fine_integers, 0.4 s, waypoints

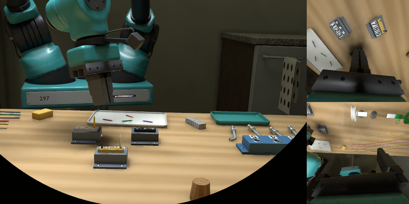R 643 -309 1145, 0 0 -100, 0 -100 0, 94. L 708 -27 913, 22 16 -96, 58 -81 -1, 2. Camera 1346 -107 1067, -93 27 -24, 27 96 3
64315,-30885,114494,31414,3,-7,9400,70771,-2671,91254,-28812,-9205,-3944,178

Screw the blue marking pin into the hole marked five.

64312,-30898,114494,31416,0,-2,9400,70473,-5704,89216,-30769,-1987,-4144,0
